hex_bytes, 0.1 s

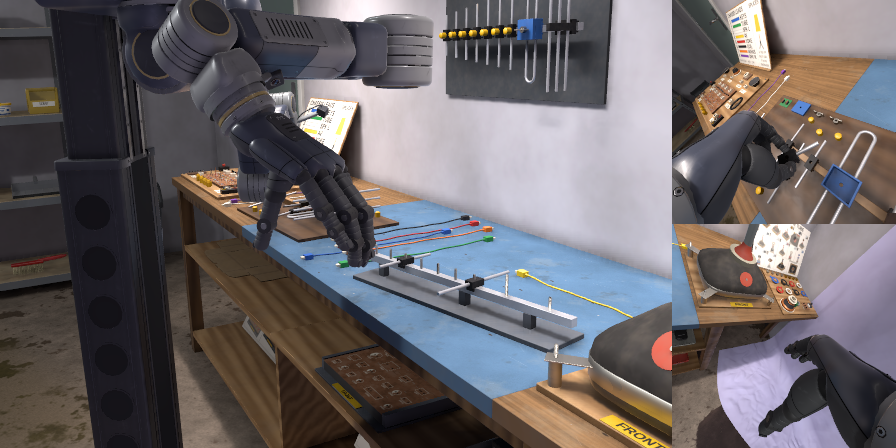R -32 188 661, 0 100 0, 91 0 -42, 96, tips 15 -12 123, 21 106 124, 4 106 125, -13 107 122, -28 104 102. L -91 318 1843, 18 98 3, -2 3 -100, 5, tips 15 -33 124, 15 -61 126, 7 -45 64, -10 -43 57, -22 -42 52. Base. Camera 452, -1 24 97, 100 4 0

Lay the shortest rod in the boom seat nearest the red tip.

8008008008008008000008008008008008008008008008008008008008008008008518B58077D480B8DFFFF800800800800800800800800800800800800800800800800800800
